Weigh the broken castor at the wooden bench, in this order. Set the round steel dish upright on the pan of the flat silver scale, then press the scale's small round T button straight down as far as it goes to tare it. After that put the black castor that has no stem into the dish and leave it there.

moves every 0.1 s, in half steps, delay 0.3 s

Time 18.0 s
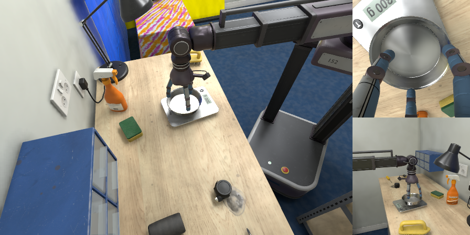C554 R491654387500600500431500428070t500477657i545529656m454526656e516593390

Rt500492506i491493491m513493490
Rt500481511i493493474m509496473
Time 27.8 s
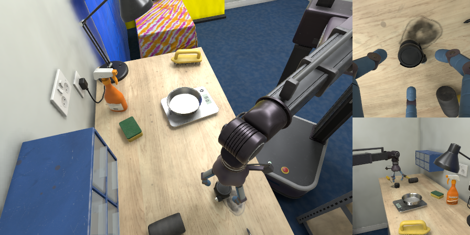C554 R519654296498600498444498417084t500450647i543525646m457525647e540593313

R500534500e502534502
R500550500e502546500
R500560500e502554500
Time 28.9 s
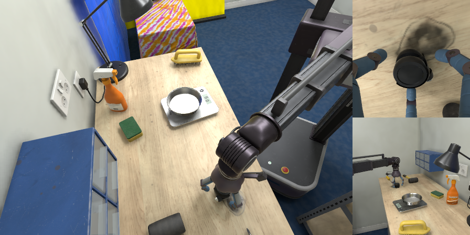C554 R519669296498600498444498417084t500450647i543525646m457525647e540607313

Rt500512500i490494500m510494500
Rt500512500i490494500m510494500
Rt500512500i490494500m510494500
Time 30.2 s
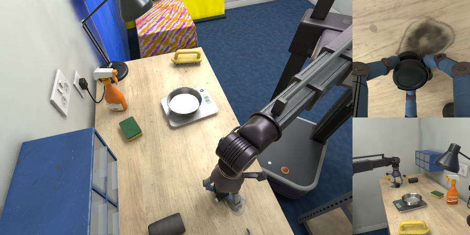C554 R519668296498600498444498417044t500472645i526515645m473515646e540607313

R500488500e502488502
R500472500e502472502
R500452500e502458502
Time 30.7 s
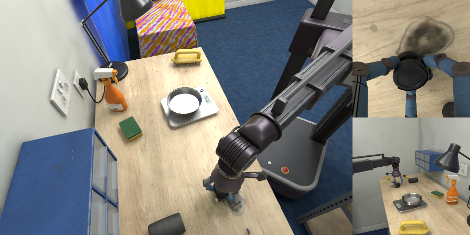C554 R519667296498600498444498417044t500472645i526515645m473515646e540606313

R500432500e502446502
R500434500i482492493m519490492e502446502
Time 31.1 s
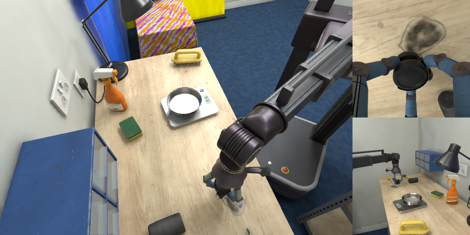C554 R519658296498600498444497417044t500472645i526515645m473515646e540598313

hold
R500498500
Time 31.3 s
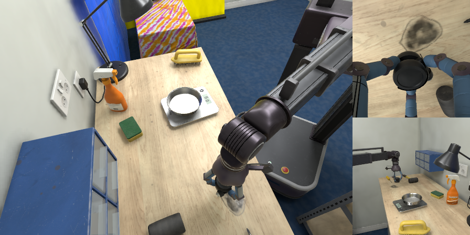C554 R519653296498600498444497417044t500472645i526515645m473515646e540593313

hold
hold
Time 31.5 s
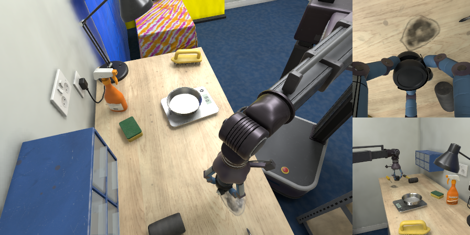C554 R519650296498600498444497417044t500472645i526515645m473515646e540588313

hold
R494500522500502500500
R487500544500504500500i482493493m520491492
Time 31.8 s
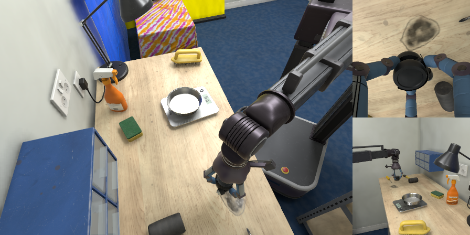C554 R519650296498600498444498417044t500472645i526515645m473515646e540588313

R477500574500506500500
R473500592500508500500
R466500608500508502500
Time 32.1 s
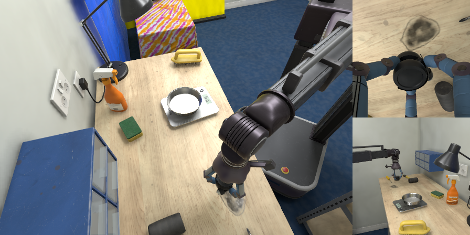C554 R519650297498600498444498417044t500472645i526515645m473515646e539588314

R466500614500510502500
R464500617500510500500
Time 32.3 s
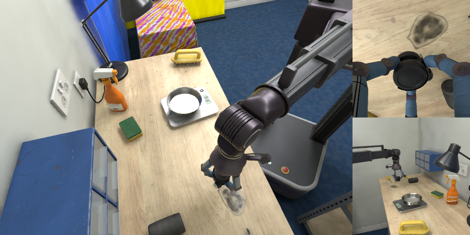C554 R517650303498600498442497418044t500472645i526515645m473516646e538588319

R464500617500510500500
R464500617500510500500
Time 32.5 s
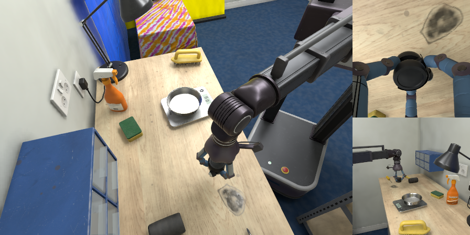C554 R514650312498600498440497420044t500472645i526515645m473516646e536588327

R464500617502510500500
R464500617502510500500
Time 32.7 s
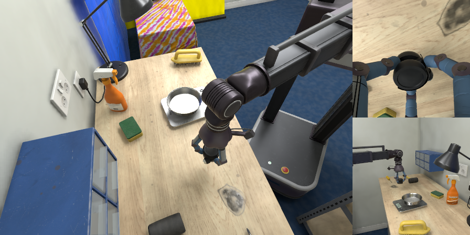C554 R511650323498600498438497422044t500472645i526515645m473516646e534588337

R462500617502510500500
R464500617500510500500
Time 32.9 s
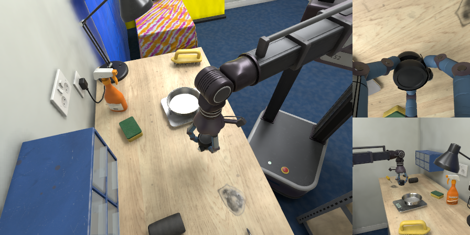C554 R508650333498600498435497424044t500472645i526515645m473516646e532588346

R464500617500510500500
R464500617500510500500
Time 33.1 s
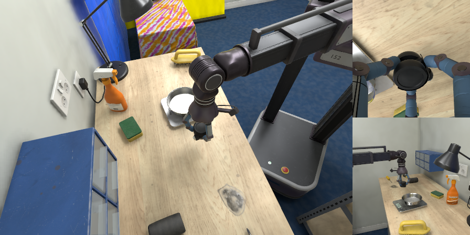C554 R505650344498600498433497426044t500472645i526515645m473516646e529588355

R464500615502510500500
R466500608502508502500t500509497i481493492m521491491
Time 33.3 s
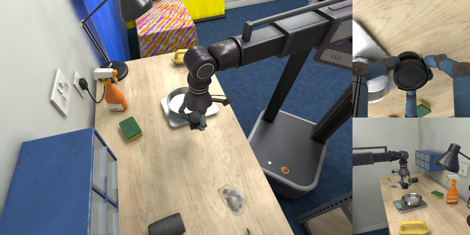C554 R502650355498600498431497428044t500472645i526515645m473516646e526588364

R471500594502508502500
R477500574
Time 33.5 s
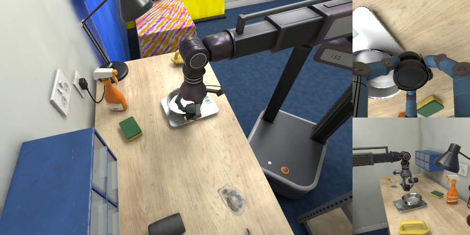C554 R498650365498600498428497430044t500472645i526515645m473516646e524588373

R483500554500504500500
R492500530
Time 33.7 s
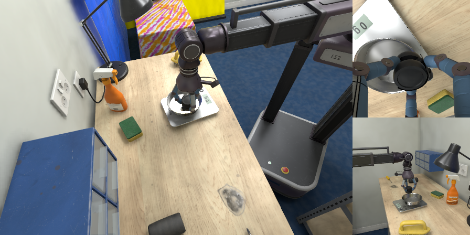C554 R495650375498600498426497432044t500472645i526516645m473516646e521588382

hold
hold
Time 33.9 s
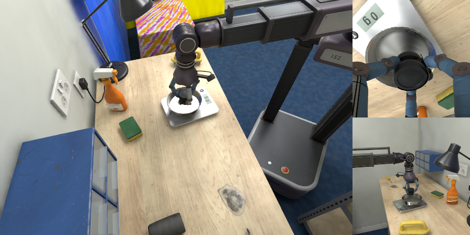C554 R493650383497600498425497434044t500472645i526516645m473516646e520588388

hold
hold
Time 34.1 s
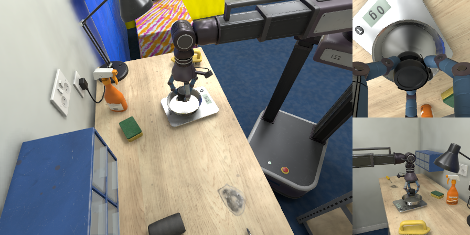C554 R492650387497600498425497434044t500472645i526516645m473516646e518588391

R500502500
R500510500e498512498
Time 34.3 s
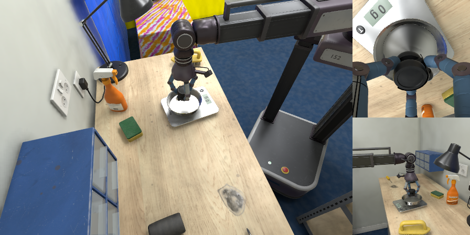C554 R492650387497600498425497434044t500472645i526516645m473516646e518588391

R500526500e498528500
R500544500e498542498
R500554500e498552500
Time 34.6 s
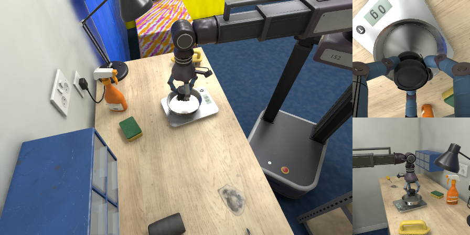C554 R492650387497600498425497434044t500472645i526516645m473516646e519588391

R500550500e498550500
R500536500m522492491e498536500
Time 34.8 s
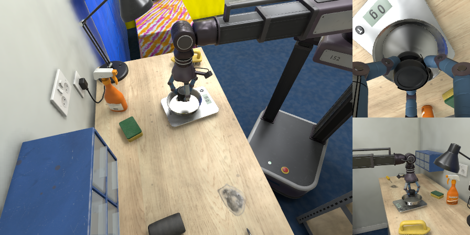C554 R492651387497600498425497434044t500472645i526516645m473516646e519590391

hold
hold
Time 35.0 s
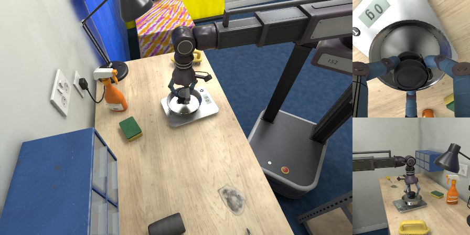C554 R492656387497600498425497434044t500472645i526516645m473516646e519594391

hold
hold
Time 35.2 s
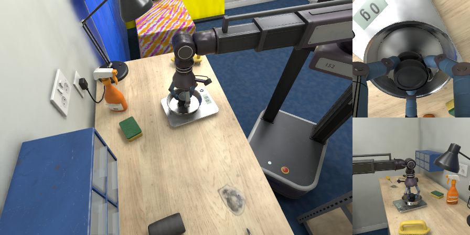C554 R492660387497600498425497434044t500472645i526516645m473516646e519598391

hold
Rt500505499i489496497m512495496
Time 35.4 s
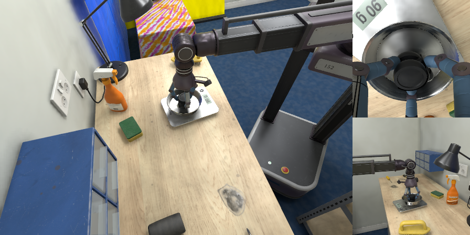C554 R492661387497600498425497434044t500472645i526516645m473516646e519599391

Rt500501500i499500500m501499500
Rt500499500i501500500m499500500
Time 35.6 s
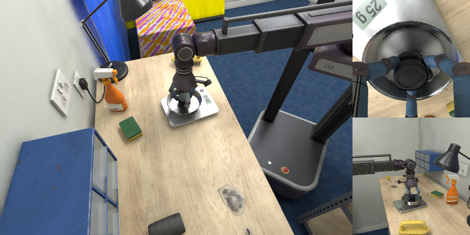C554 R492660387497600498425497434044t500472645i526516645m473516646e519599391

Rt500498500i501501500m499501500
Rt500498500i501501500m499501500
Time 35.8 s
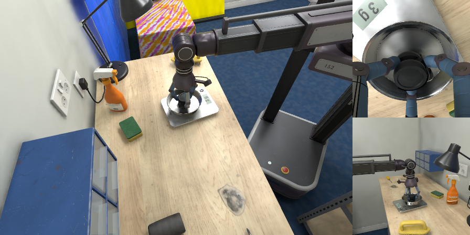C554 R492660387497600498425497434044t500472645i526516646m473516646e519599391

Rt500498500i502501500m498501500
Rt500491500i506504500m494504500
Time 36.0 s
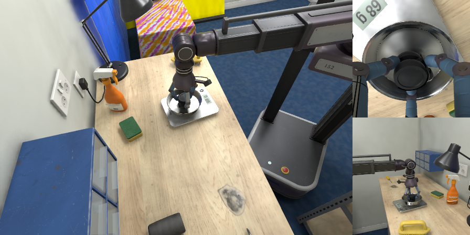C554 R492660387497600498425497434047t500471645i528516646m472517646e519599391

Ri506503500m494503500
Rt500493500
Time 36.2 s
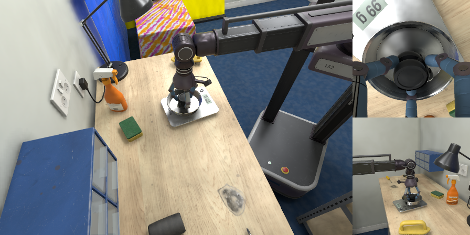C554 R492660387497600498425497434049t500470645i528517646m471517646e519599391

Rt500497501
Rt500498501i502501500
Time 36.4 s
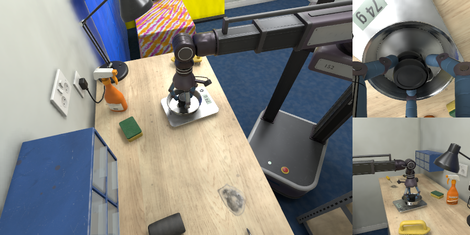C554 R492660387497600498425497434053t500467646i530518646m469518646e519599391

hold
hold
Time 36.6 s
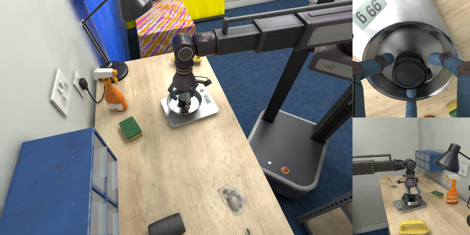C554 R492660387497600498425497434063t500461646i534520646m465520646e519599391

R500496500
R500486500e498486498
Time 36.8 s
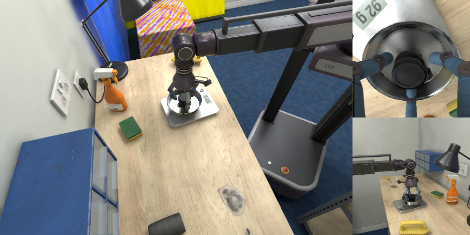C554 R492660387497600498425497434065t500460646i535520646m465520646e519599391

R500472500e498472498
R500454500e498460498
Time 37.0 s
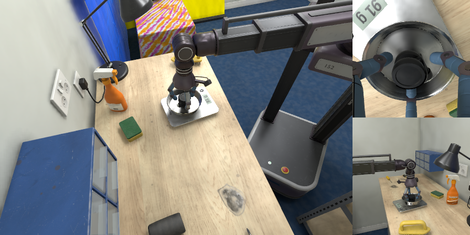C554 R492660387497600498425497434066t500459646i535521646m465520646e519599391

R500440500e500450500
R500434500e500446500
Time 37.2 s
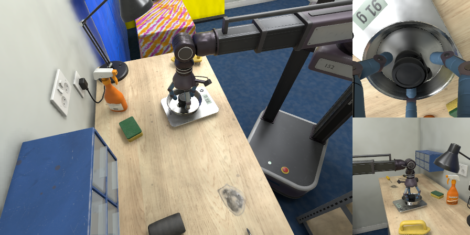C554 R492660387497600498425497434066t500459646i535521646m465520646e519598391

R500432500e500446500
R500432500e500446500
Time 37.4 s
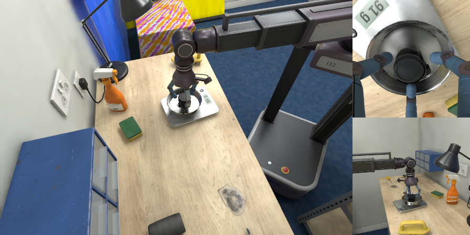C554 R492656387497600498425497434066t500459646i535521646m465520646e519595391

R500434500e498446498
R500432500e498446498
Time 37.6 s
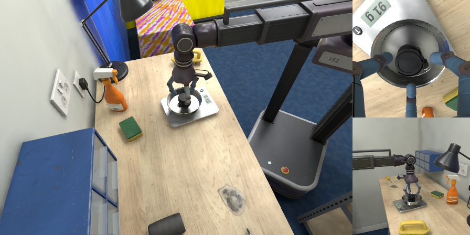C554 R492651387497600498425497434066t500459646i535521646m465520646e519590391

R500434500e498446498
R500440500e498446498
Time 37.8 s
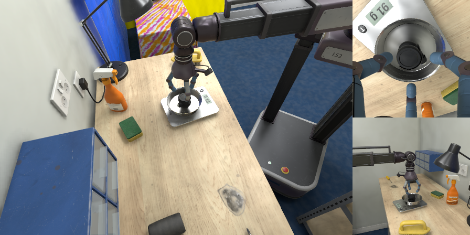C554 R492646387497600498425497434066t500459646i535521646m465520646e519585391

R500454500e498454498
hold
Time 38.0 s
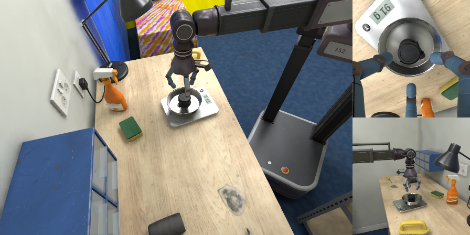C554 R492641387497600498425497434066t500459646i535521646m465520646e519580391

hold
hold
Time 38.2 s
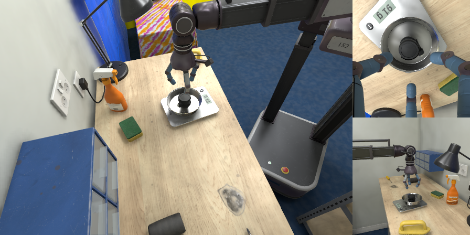C554 R492636387497600498425497434066t500459646i535521646m465520646e519575391

hold
hold
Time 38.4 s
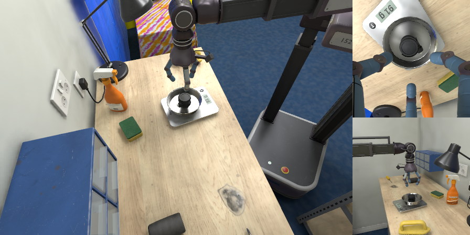C554 R492633387497600498425497434066t500459646i535521646m465520646e519571391

hold
hold
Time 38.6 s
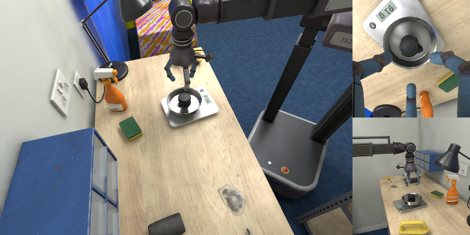C554 R492633387497600498425497434066t500459646i535521646m465520646e519572391

hold
hold
